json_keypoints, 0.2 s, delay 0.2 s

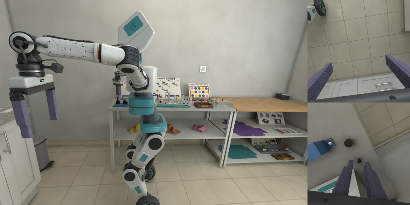R 322 -710 51, 0 0 -100, 82 -58 0, 27. L 386 600 244, 0 0 -100, 0 100 0, 128. Base. Camera 50 1085 469, -10 -96 -28, -100 9 4
{"right": {"points": [322.1, -709.5, 170.7, 302.5, -696.0, 50.7, 340.7, -723.1, 50.6]}, "left": {"points": [385.6, 599.9, 364.4, 385.6, 673.9, 244.4, 385.7, 525.9, 244.4]}, "base": [0.0, 0.0, 0.000]}

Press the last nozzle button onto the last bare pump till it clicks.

{"right": {"points": [323.3, -709.9, 138.2, 303.7, -696.4, 18.3, 341.9, -723.4, 18.1]}, "left": {"points": [385.8, 599.7, 364.3, 385.8, 673.7, 244.4, 385.9, 525.7, 244.3]}}
